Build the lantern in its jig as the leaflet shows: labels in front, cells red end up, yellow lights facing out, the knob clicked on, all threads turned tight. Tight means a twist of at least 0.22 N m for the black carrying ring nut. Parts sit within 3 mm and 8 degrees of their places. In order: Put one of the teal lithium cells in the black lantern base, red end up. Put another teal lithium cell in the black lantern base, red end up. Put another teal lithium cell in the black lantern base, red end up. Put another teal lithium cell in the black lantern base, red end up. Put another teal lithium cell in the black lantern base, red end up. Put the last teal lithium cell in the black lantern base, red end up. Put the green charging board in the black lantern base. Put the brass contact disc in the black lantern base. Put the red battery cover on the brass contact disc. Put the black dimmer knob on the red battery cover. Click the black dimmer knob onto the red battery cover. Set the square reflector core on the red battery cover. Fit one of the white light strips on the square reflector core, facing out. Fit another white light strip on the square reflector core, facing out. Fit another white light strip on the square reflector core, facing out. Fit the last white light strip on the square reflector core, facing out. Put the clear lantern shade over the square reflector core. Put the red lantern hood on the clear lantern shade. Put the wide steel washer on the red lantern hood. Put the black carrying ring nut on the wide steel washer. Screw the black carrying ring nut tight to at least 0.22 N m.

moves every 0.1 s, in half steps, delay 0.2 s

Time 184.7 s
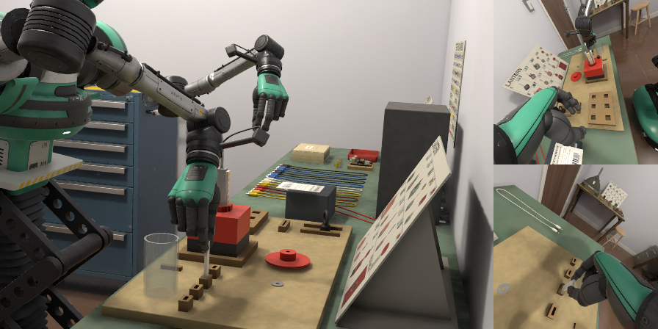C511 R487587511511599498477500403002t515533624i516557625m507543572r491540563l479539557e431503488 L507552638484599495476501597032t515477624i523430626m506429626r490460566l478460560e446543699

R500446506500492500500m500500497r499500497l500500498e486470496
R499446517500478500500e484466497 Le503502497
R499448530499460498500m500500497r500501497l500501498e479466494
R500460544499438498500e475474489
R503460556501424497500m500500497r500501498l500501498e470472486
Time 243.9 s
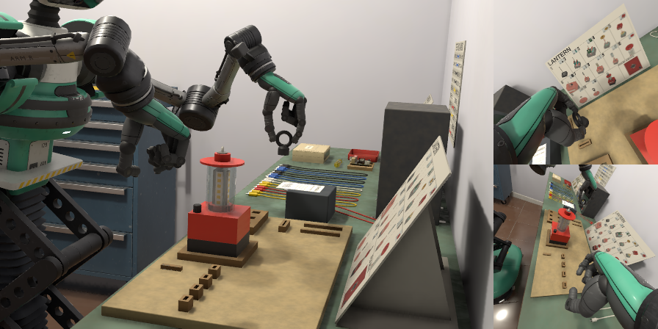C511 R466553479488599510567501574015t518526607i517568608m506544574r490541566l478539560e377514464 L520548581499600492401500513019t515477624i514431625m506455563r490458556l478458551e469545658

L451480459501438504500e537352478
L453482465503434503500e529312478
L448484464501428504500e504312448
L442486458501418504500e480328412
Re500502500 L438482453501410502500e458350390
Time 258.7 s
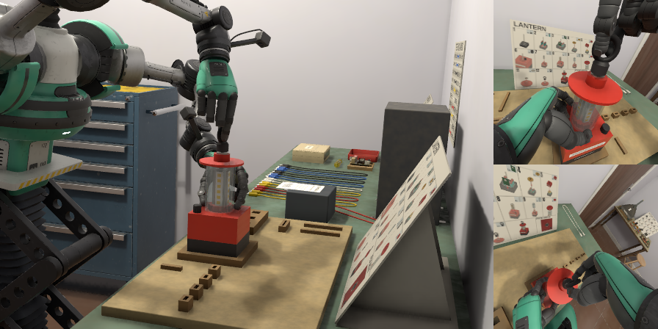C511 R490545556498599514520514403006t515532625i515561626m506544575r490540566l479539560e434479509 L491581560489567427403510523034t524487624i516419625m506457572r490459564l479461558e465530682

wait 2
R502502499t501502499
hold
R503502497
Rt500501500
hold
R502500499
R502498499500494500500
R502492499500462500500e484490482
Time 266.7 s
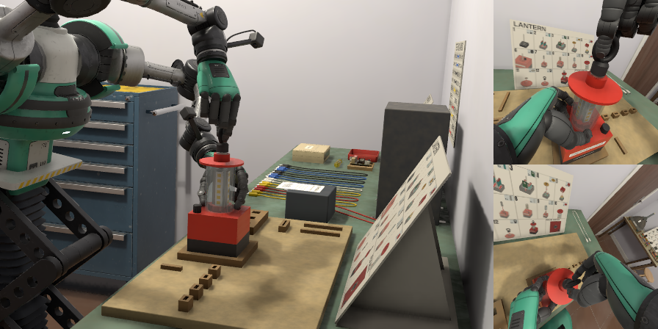C511 R490546556497599514529514405006t515531624i515561625m506544575r490540566l479539560e433482505 L491581560489567427403510523034t524487624i516419625m506457572r490459564l479461558e465530682

R501500497t501514496i502487496m500500497r500500497l500500497
R501500497500500500500t501510497i501492497m500500497
Ri501495498m500500497r500500497l501500497
Rt500493502i498509503m500500502r500500502l500500502
R503498497500494500500t500491502r500500502l500500502
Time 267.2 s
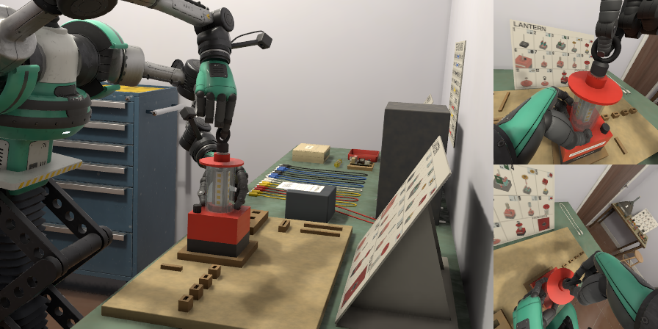C511 R490546556499599514518514403000t515539622i517552622m507544572r490540563l479539557e435482508 L491581560489567427403510523034t524487624i516419625m506457572r490459564l479461558e465530682

R504492499500466500500t501491502e487492485
R504486501501430502500t500496501i499503501r500500501l500500501e474490466
R503478501501398502500t500501500e461494445
R503474501500382500500i500501500e454506431
R503476501500374500500e453518427
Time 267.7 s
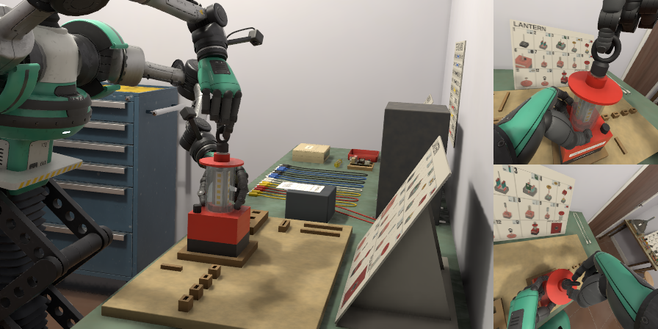C511 R491544556494599512547514413008t515530625i515561626m507544574r490540565l479539559e433481505 L491581560489567427403510523034t524487624i516419625m506457572r490459564l479461558e465530682

R505478503500372500500e458534428
R503488503503372501500e464544434
R501496502503372501500e471550444
R501500502502372499500
R501502502502372499500
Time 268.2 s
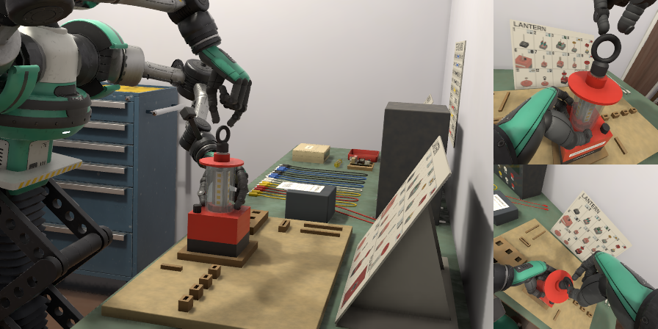C511 R491539556486599499599514501005t515532624i516561625m507544574r490540566l479539559e423486488 L491581560489567427403510523034t524487624i516419625m506457572r490459564l479461558e465530682

R501502502503372501500
R501502502503372501500e527544504
R500502500503372501500
R498502501503372501500
R498502501501372502500e558528550
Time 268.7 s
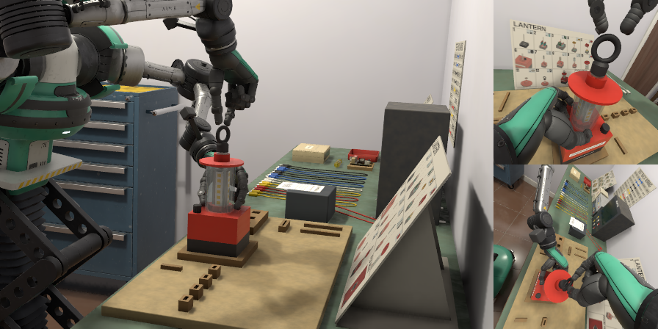C511 R491539556495599486544514588005t515532624i516561625m507544574r490540566l479539559e424499483 L491581560489567427403510523034t524487624i516419625m506457572r490459564l479461558e465530682

R498504501501380502500
R500520500501418502500
R500538500501470502500
R502538499499540503500e482508476
R504526499498594501500e457492453
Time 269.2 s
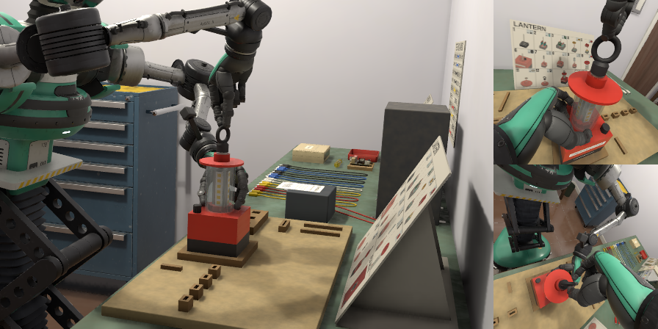C511 R490541556508599487458515590005t515532624i516561625m507544574r490540566l479539559e435506493 L491581560489567427403510523034t524487624i516419625m506457572r490459564l479461558e465530682

R503512497500622500500e444482445
R503504497502628499500e442470451
R504500499502628499500
R504500499500626500500
R504500499500624500500
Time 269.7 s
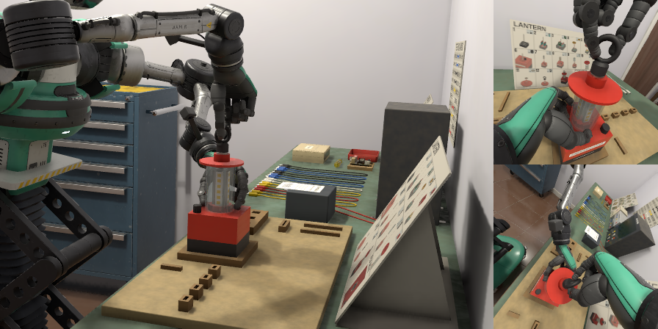C511 R491546556496599486538515591006t514532624i516562625m507544574r490540566l479539559e427504484 L491581560489567427403510523034t524487624i516419625m506457572r490459564l479461558e465530682

R503500497502622499500t502501500e489450510
R503500497499624498500
R503500497499628498500t503501501
R501500497497630499500i500499500e532452555
R501502496497630499500t503501500i499499500
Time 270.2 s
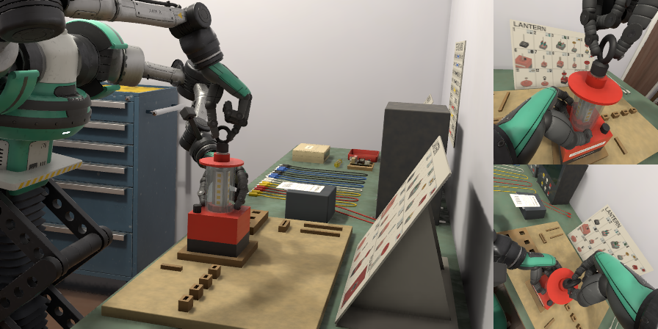C511 R491546556486599498598514512006t514532624i516562625m507544574r490540566l479539559e422493484 L491581560489567427403510523034t524487624i516419625m506457572r490459564l479461558e465530682

R499502496497630499500e545464574
R499502496500630500500
R499500498498620501500e540482571
R499500498498604501500
R500492500498542501500
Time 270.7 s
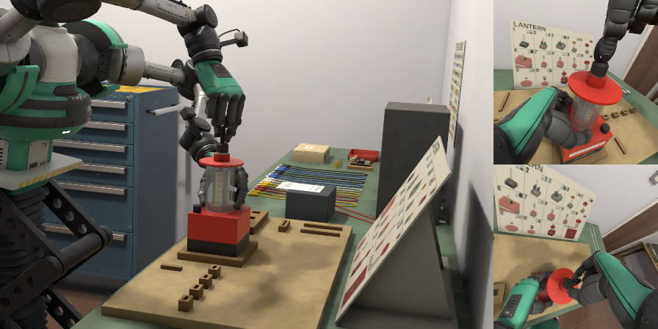C511 R490546556493599513555515418006t515532625i515562626m507544574r490540566l479539559e431484499 L491581560489567427403510523034t524487624i516419625m506457572r490459564l479461558e465529682

R502484499498468501500t502501500
R504476499500408500500e466494454
R504474499500384500500e454498437
R504476501500374500500t499500500e451514427
R505478503500372500500i500500499e456528430
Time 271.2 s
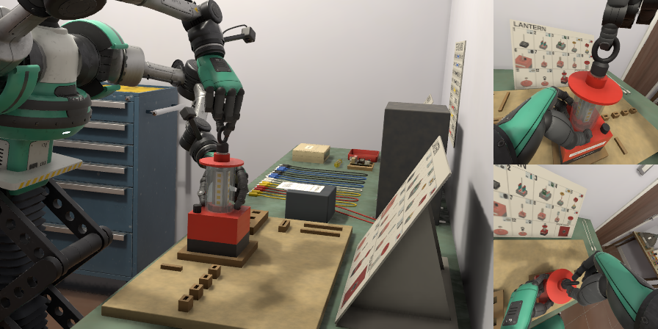C511 R491542556492599511562514422005t517533625i515561626m507544574r490540566l479539559e432483501 L491581560489567427403510523034t524487624i516419625m506457572r490459564l479461558e465530682

R503488503500372500500t498499500i500500499e462542435
R501494502500372500500i500501500e470546447
R501500502502372499500i500501501
R501502502503372501500
R501502502503372501500e508552485
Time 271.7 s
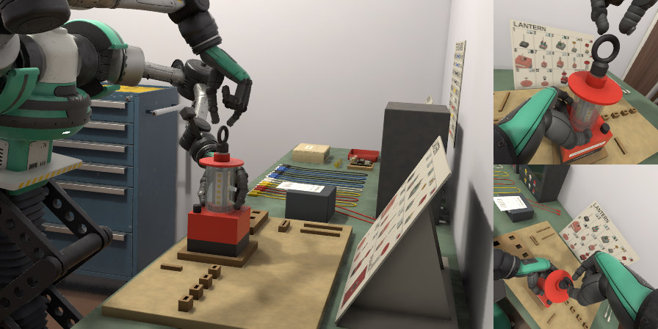C511 R490539556487599496597514519005t515532625i516561625m507544574r490540566l479539559e422489486 L491581560489567427403510523034t524487624i516419625m506457572r490459564l479461558e465530682

R501502502503372501500
R500500500503372501500
R498502501503372501500e549534535
R498502501503372501500
R498502501501374502500e557514559
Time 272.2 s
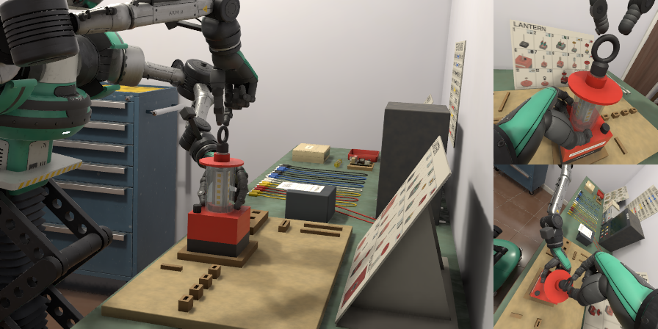C511 R490539556497599485527515595006t515532625i516562626m507544574r490540566l479539559e426502484 L491581560490567427403510523034t524487624i516419625m506457572r490459564l479461558e465530682

R500518500501408502500
R500536500
R501540497498528501500
R503528497498586501500e462498455
R504514499500618500500e446486444
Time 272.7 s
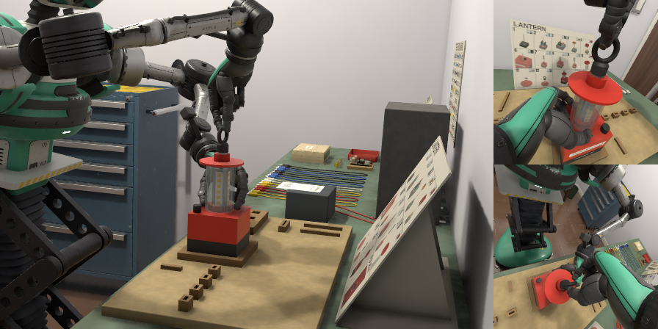C511 R490543556507599487458515589006t515532625i516562626m507544574r490540566l479539559e436507494 L491582560489567427403510523034t524487624i516419625m506457572r490459564l479461558e465530682

R504506499502628499500e444476449
R504502499502628499500
R504500499502626499500t502501500
R504500499499624498500e472452492
R503500497499624498500t503502499
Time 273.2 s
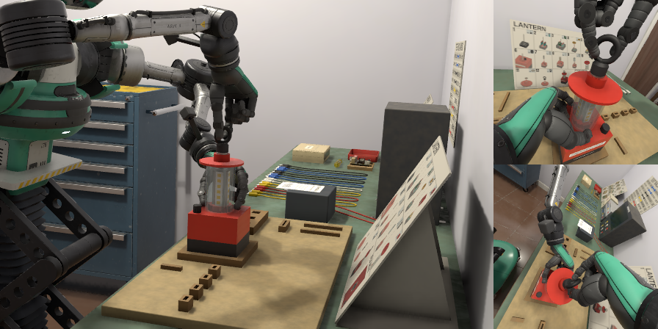C511 R491546556493599487552515584006t513531625i516562626m507544574r490540566l479539559e425504483 L491581560489567427403510523034t524487624i516419625m506457572r490459564l479461558e465530682

R503500497499624498500i499499499
R503500497500626500500e518452536
R503500497499630498500t503501500
R501500497499630498500e540454565
R501500496499630498500
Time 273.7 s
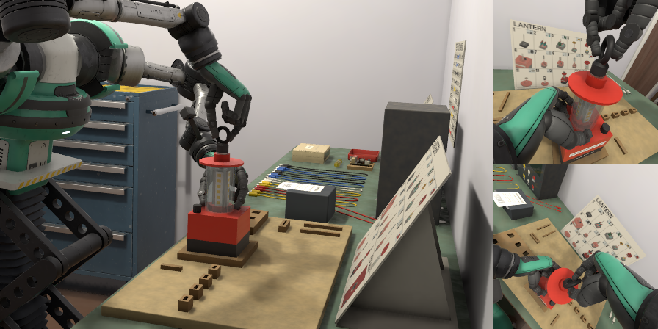C511 R491546556486599501599514496006t515532624i515562625m507544574r490540566l479539559e423493485 L491581560489567427403510523034t524487624i516419625m506457572r490459564l479461558e465530682

R501500496498630501500e546470576
R499500498498624501500i500498500
R497500499498614501500e537486568
R497500499498582501500
R499498498498542501500e509488529
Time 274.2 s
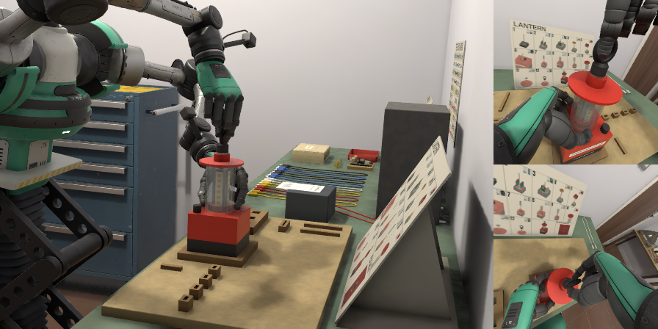C511 R490546556495599514543515411005t515532624i515561625m507544574r490540566l479539559e433485501 L491581560489567427403510523034t524487624i516419625m506457572r490459564l479461558e465529682

Rt501501501
R502500499
hold
hold
R502500499500494500500
R502492499500468500500t500501499
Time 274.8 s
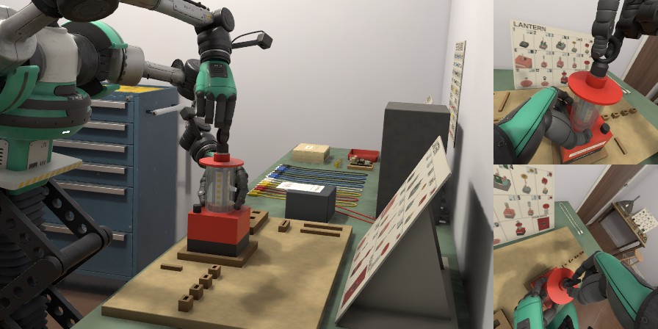C511 R490546556498599514517514403005t516533625i515561625m507544574r490540566l479539559e436483507 L491581560489567427403510523034t524487624i516419625m506457572r490459564l479461558e465529682

R504486499500434500500t500500499
R506478498500404500500i499500500e464496448
R504474501500384500500t499499500i500501500e456502436
R505474503500374500500e452514429
R503478503500372500500e453528427
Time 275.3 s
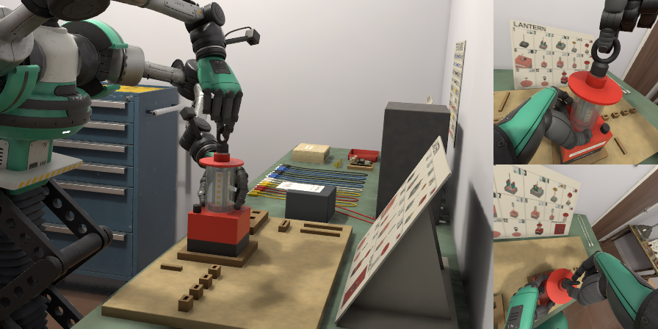C511 R491543556493599512554514417004t516533624i516560625m507544574r490540566l479539559e432483501 L491581560489567427403510523034t524487624i516419625m506457572r490459564l479461558e465530682

R503488501500372500500e459540433
R503494501502372499500e469548445
R501500502503372501500
R501502502503374501500
R501502502503374501500e508550487
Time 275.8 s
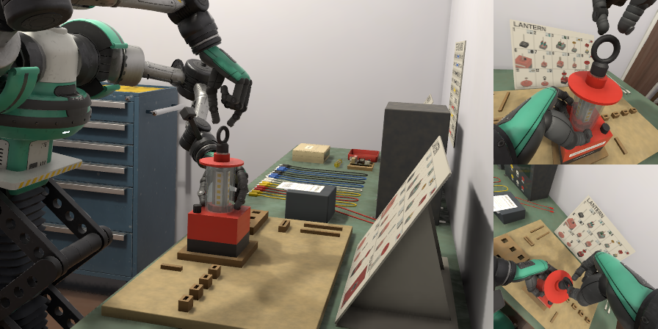C511 R491539556487599497599514509005t515532624i516561625m507544574r490540566l479539559e422489486 L491581560490567427403510523034t524487624i516419625m506457572r490459564l479461558e465530682

R501502502503372501500
R500502500503372501500
R498502501503372501500e549534535
R498502501503372501500
R498504501501378502500e554514556
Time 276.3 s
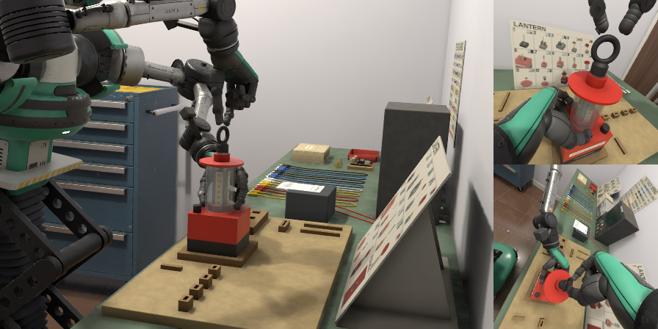C511 R490539556496599485537515592005t515532624i516561625m507544574r490540566l479539559e426502484 L491581560490567427403510523034t524487624i516419625m506457572r490459564l479461558e465530682

R500522500501418502500
R500536500501470502500
R501540497498540501500
R503526497498594501500e460498454
R504512499500622500500e447482448
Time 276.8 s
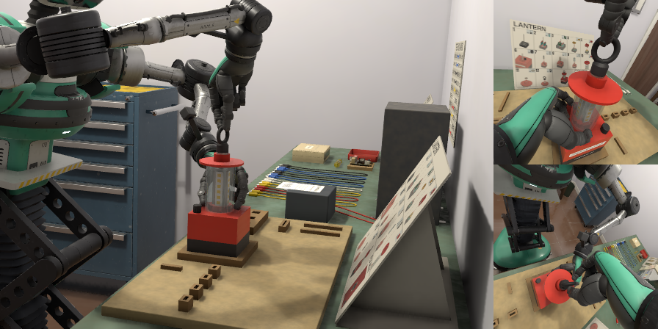C511 R490543556507599487461514591005t515532624i516561625m507544574r490540566l479539559e435507493 L491582560489567427403510523034t524487624i516419625m506457572r490459564l479461558e465530682

R504502499502628499500e442470451
R504502499502628499500
R504500499502626499500t502501500
R504500499500624500500
R503500497499622498500e494450513
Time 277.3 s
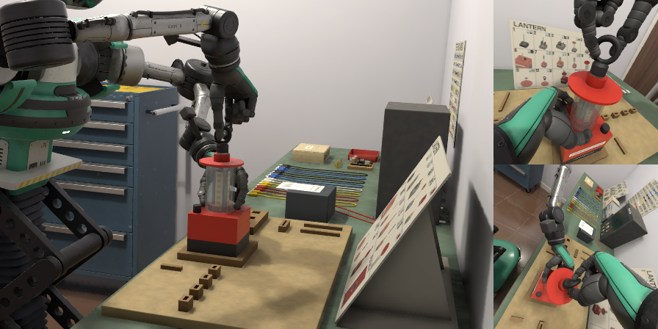C511 R491546556494599487550515585006t514532624i516561625m507544574r490540566l479539559e424503482 L491581560490567427403510523034t524487624i516419625m506457572r490459564l479461558e465529682

R503500497499624498500
R503500497499628498500t503501500e521450539
R503502497500630500500
R501502497498630501500i499501501e544456570
R501500496497630499500
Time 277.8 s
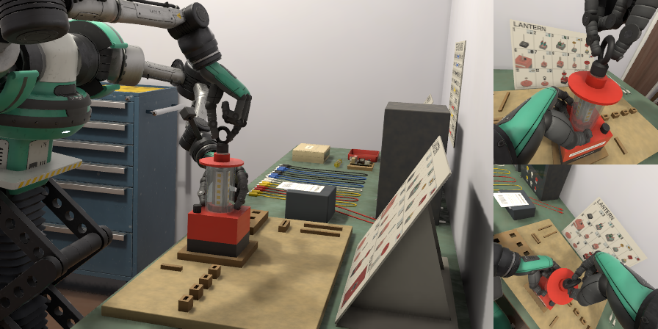C511 R491546556486599501599514499006t514532625i516561625m507544574r490540566l479539559e424492485 L491581560490567427403510523034t524487624i516419625m506457572r490459564l479461558e465529682

R499500496497630499500t503501499i499500500
R499500496498618501500e541486569
R499500498498600501500e529480562
R501492497498536501500e503470535
R502484499498464501500t502501500e479474492
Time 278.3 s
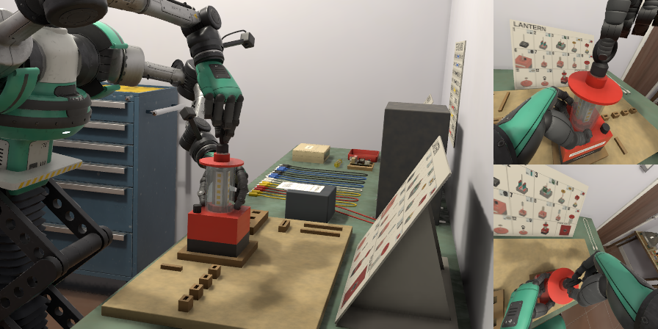C511 R490546556495599514545515412005t515533624i515562626m507544574r490540566l479539559e434486502 L491581560489567427403510523034t524487624i516419625m506457572r490459564l479461558e465530682

R504474499500408500500e464490455
R504472501500384500500e461514433
R504476501500374500500t499500501i500500499e459528425
R503482503500372500500t498499501e458534428
R503486503500372500500e463540436
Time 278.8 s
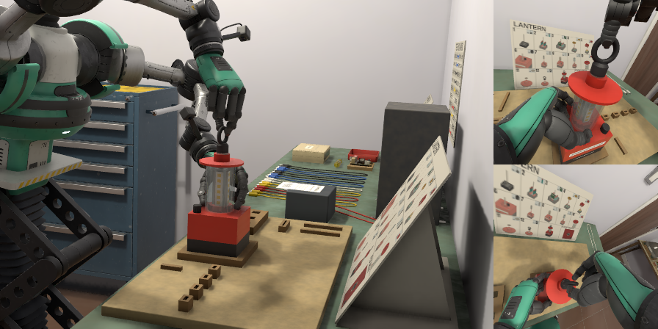C511 R491542556491599510569514429005t517533624i515562626m507544574r490540566l479539559e429482498 L491581560490567427403510523034t524487624i516419625m506457572r490459564l479461558e465530682

R501494502500372500500t499500500i500500501e469548445
R501500502502372499500
R501502502502372499500
R501502502503372501500e508550487
R500502500503372501500
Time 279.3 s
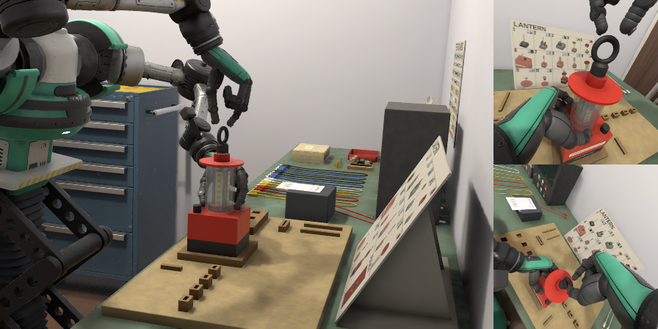C511 R490539556487599494594514530005t515532625i515561626m507544574r490540566l479539559e422492484 L491581560490567427403510523034t524487624i516419625m506457572r490459564l479461558e465530682

R500502500503372501500
R498504501503372501500e552536536
R498502501501372502500
R500502500501374502500e557516559
R500516500501410502500
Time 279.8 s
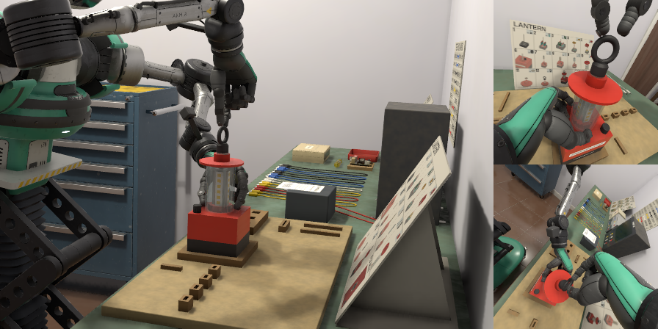C511 R490539556499599485517515598005t515532625i516561626m507544574r490540566l479539559e428503486 L491581560490567427403510523034t524487624i516419625m506457572r490459564l479461558e465529682

R500534500501458502500
R499540498499526503500
R504528499498584501500e462500455
R504514499500620500500e446484444
R504504499500628500500e444474449
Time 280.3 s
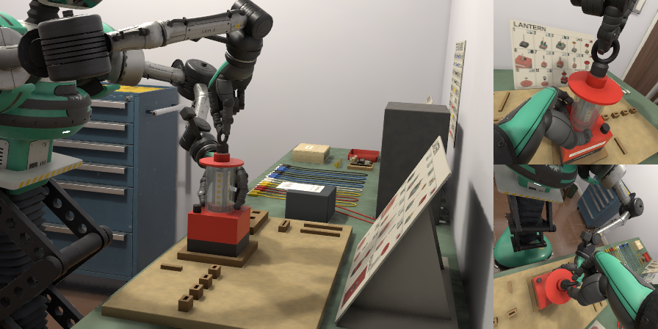C511 R490545556507599486463515592005t515532625i516561626m507544574r490540566l479539559e435508492 L491582560489567427403510523034t524487624i516419625m506457572r490459564l479461558e465529682

R504500499502628499500
R504502499501626497500i500500499
R503500497501624497500e469454489
R503500497500624500500t502501499
R503498497500626500500t503501499
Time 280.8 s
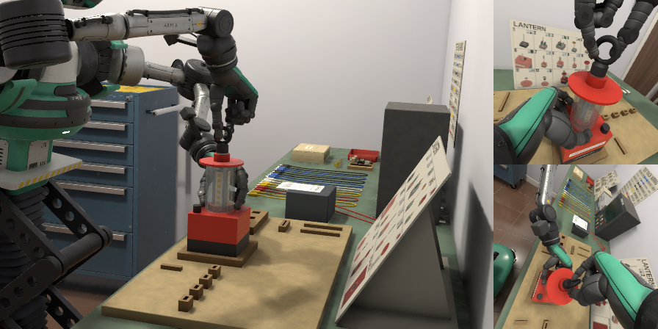C511 R491546556492599488561515578006t514532625i516561626m507544574r490540566l479539559e424502482 L491581560489567427403510523034t524487624i516419625m506457572r490459564l479461558e465530682

R503500497499628498500e517452534
R503500497499628498500i499499500
R501500497499630498500e539456561
R501500497497630499500
R499500496498630501500e543460581
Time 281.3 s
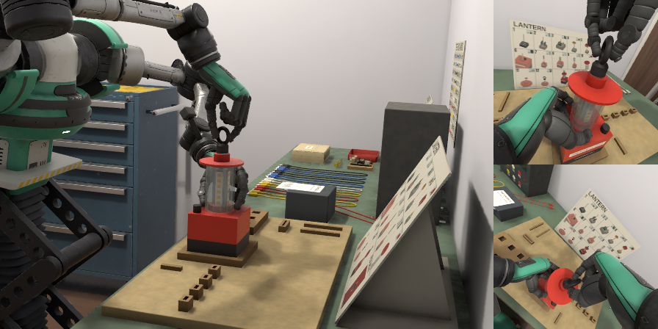C511 R491546556486599503598514485006t514532624i516562625m507544574r490540566l479539559e425491487 L491581560490567427403510523034t524487624i516419625m506457572r490459564l479461558e465529682

R499498498498624501500t503501501
R499498498498616501500e535482571
R499500498498584501500
R499500498498544501500
hold
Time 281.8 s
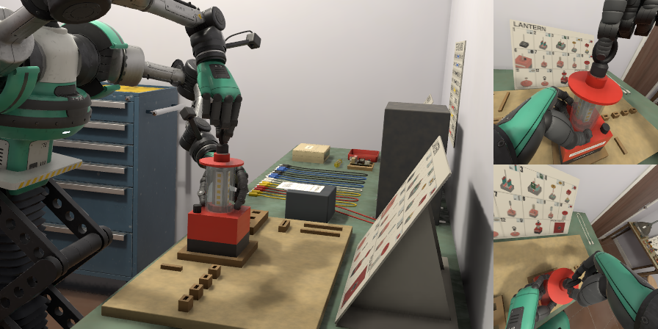C511 R490546556496599514535515407006t515532625i515562625m507544574r490540566l479539559e434484504 L491582560490567427403510523034t524487624i516419625m506457572r490459564l479461558e465530682

hold
R502498499500496500500
R502494499500476500500i500498500
R502488499500448500500
R504480501500418500500e469492457
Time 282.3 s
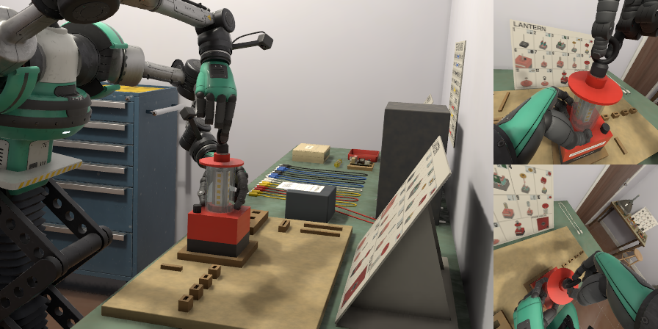C511 R490546556498599514517514403006t515532625i515562625m507544574r490540566l479539559e436484507 L491582560489567427403510523034t524487624i516419625m506457572r490459564l479461558e465530682

R504474501500396500500i499500500e459494446
R504472501500384500500t499500499i500501500e457506438
R503476501500382500500t498500500e457522432
R504484501500382500500t498499500e460532435
R503494503502382499500e464538442
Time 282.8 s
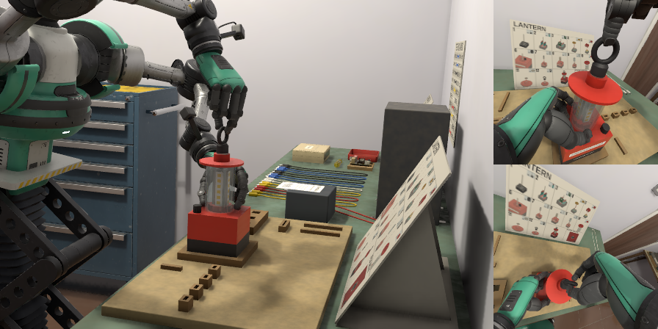C511 R490541556489599509577514437004t517533625i515561626m507544574r490540566l479539559e429483496 L491582560490567427403510523034t524487624i516419625m506457572r490459564l479461558e465530682

R501500504503380501500
R501502502502380499500
R500502500502382499500
R500502500503382501500e507544489
R501502502501382502500
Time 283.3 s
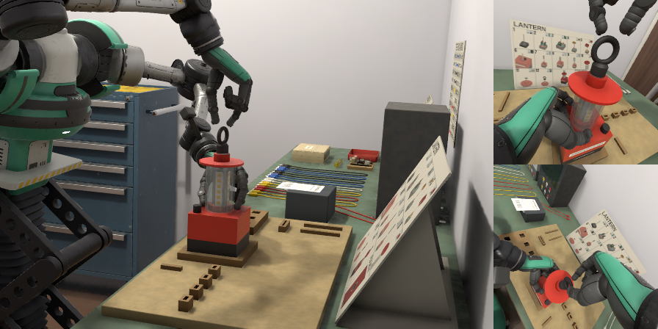C511 R490539556487599494593514533005t515532625i516561625m507544574r490540566l479539559e422493483 L491582560490567427403510523034t524487624i516419625m506457572r490459564l479461558e465530682

R501502502501380502500
R498504501503380501500e543534528
R498502501503380501500
R498500501501382502500
R500504500501388502500e553512559
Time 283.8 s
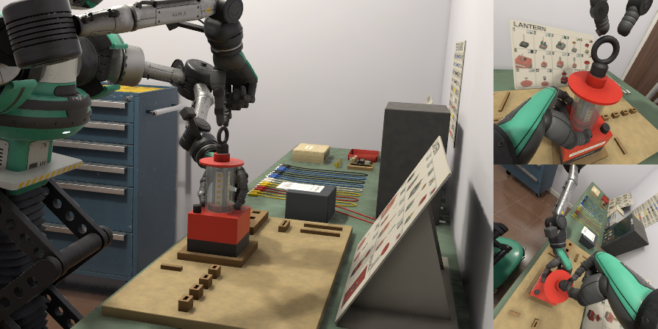C511 R490539556498599485521515597005t515532625i516561625m507544574r490540566l479539559e428503485 L491582560490567427403510523034t524487624i516419625m506457572r490459564l479461558e465530682

R500522500501424502500
R501538497498472501500
R501538497498540501500
R504526499498592501500e459500450
R504512499500620500500e445484442
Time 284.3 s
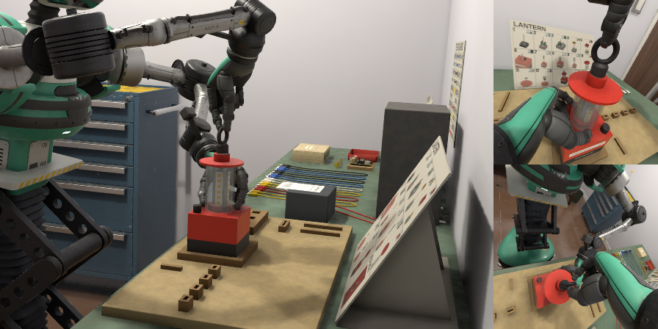C511 R490543556508599488451515586005t515532625i516561625m507544574r490540566l479539559e437507495 L491582560489567427403510523034t524487624i516419625m506457572r490459564l479461558e465530682

R504504499499624498500
R504502499501618497500t502501500
R504500499501608497500t503502500
R503500497502596499500t504502500e469468483
R503500497502586499500t505502500i499500500
